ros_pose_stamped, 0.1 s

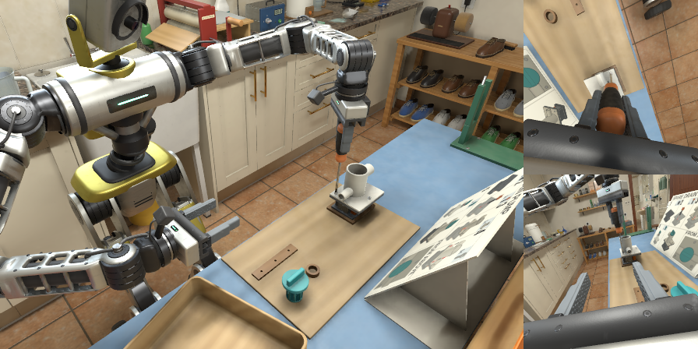R 422 -3 989, 0 100 -6, 100 0 1, 65. L 464 334 1028, 0 0 -100, -81 59 0, 29. Base. Camera 881 -318 1494, -59 55 -60, 69 73 -1
right_pose: {position: {x: 0.4222, y: -0.0035, z: 0.9888}, orientation: {x: -0.514, y: -0.516, z: -0.486, w: 0.483}}
right_gripper: {position: 0.0653}
left_pose: {position: {x: 0.4639, y: 0.3343, z: 1.0284}, orientation: {x: -0.451, y: 0.893, z: 0.001, w: 0.000}}
left_gripper: {position: 0.0288}
base: {forward: 0.0000, left: 0.0000, turn_left: 0.000}

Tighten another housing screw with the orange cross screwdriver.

right_pose: {position: {x: 0.4224, y: -0.0033, z: 0.9890}, orientation: {x: -0.514, y: -0.516, z: -0.486, w: 0.483}}
left_pose: {position: {x: 0.4648, y: 0.3347, z: 1.0264}, orientation: {x: -0.213, y: 0.977, z: 0.000, w: 0.000}}
left_gripper: {position: 0.0189}
